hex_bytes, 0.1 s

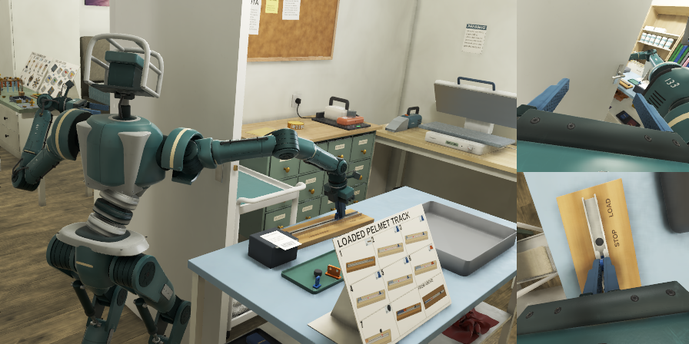R 376 742 1835, 24 95 21, 65 0 -76, 6. L -570 459 1996, 100 7 2, 2 -3 -100, 110. Base. Camera 796, 3 31 95, 100 -8 0

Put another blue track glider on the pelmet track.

8037FC7F9800800800DA7800800800800800800000800800800
